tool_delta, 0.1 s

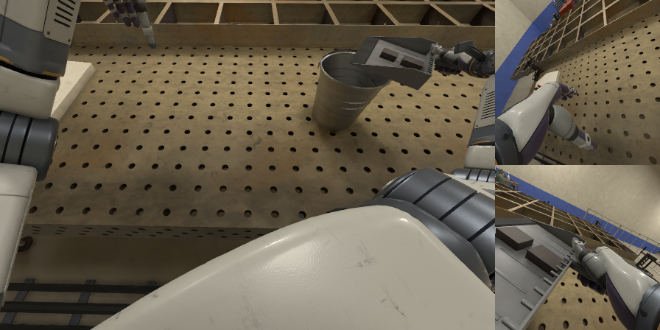R 612 369 609, -10 89 44, 38 -38 84, 0, tips 65 96 79, 19 29 74, 5 30 70, -9 28 64, -21 30 61. L -217 183 462, 0 100 0, 47 0 -89, 96, tips 15 12 123, 21 -106 124, 4 -106 125, -13 -107 122, -28 -104 102. Base. Camera 686, 0 84 55, 100 0 0

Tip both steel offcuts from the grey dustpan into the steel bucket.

R449510503500499500500t500500500i500500494m500502493r500502493l500501495 L499501499 B500500500
